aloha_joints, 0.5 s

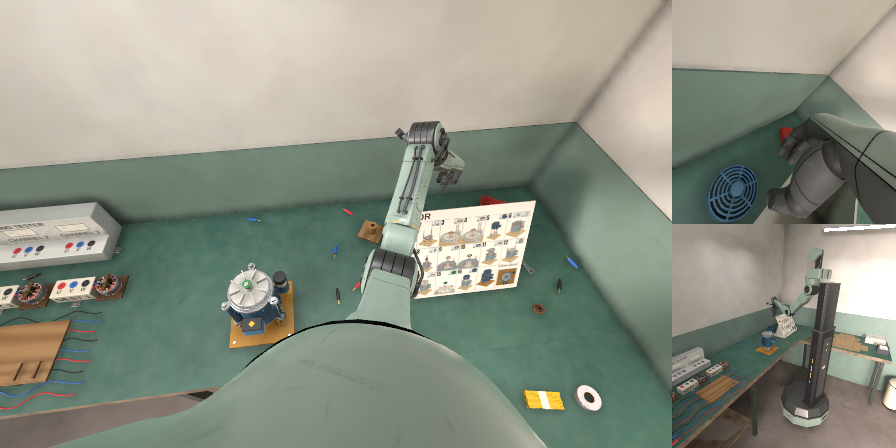R joints 7 41 70 -23 -84 39, 790 -154 240, -2 2 -100, 64 -76 -3, 51, tips 19 21 149, 30 91 150, 8 91 150, -13 48 80. Torso joints 753. Base. Head 12 54. Camera 101 14 923, 57 12 -81, 20 -98 0
[0.123, 0.713, 1.227, -0.410, -1.475, 0.688, 0.44, 0.019, 0.021, 0.149, 0.030, 0.091, 0.150, 0.008, 0.091, 0.150, -0.013, 0.048, 0.080, 0.753, 0.000, 0.000, 0.000, 0.201, 0.950]

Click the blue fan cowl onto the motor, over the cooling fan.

[0.079, 0.753, 0.915, -0.513, -1.322, 1.005, 0.44, 0.020, 0.021, 0.149, 0.030, 0.091, 0.150, 0.008, 0.091, 0.150, -0.013, 0.048, 0.080, 0.753, 0.000, 0.000, 0.000, 0.199, 0.949]
